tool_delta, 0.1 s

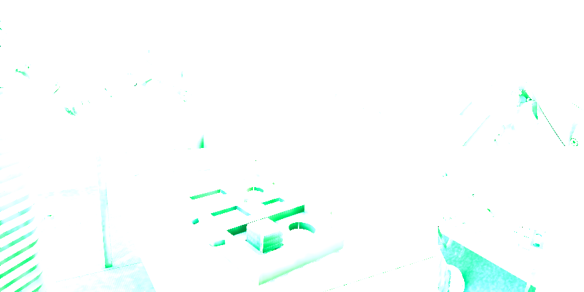R -128 353 1556, 35 81 -48, 80 1 60, 50, tips 15 2 124, 15 91 125, 6 43 74, -10 41 66, -21 39 59. Base. Camera 495, 1 31 95, 100 -2 0

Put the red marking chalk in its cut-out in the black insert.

R533491529506501510501t500500500i500500500m500500500r500500500l501500499 B500500500
